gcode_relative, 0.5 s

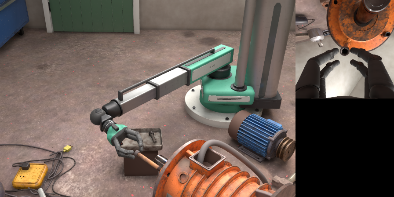R 469 827 300, -72 67 -17, -69 -67 28, 28, tips 18 -22 147, 18 22 146, -18 22 146, -18 -22 146. Camera 349 1907 1184, 6 -86 -51, -100 -6 -1

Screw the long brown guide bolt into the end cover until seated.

G91 G1 X0.0 Y0.0 Z0.0 A0.0 B0.0 C0.0 S17.7
M100 (thumb) 0.0 6.6 0.3
M100 (index) 0.0 -2.3 0.2
M100 (middle) 0.0 -8.6 0.1
M100 (ring) 0.0 6.9 0.1
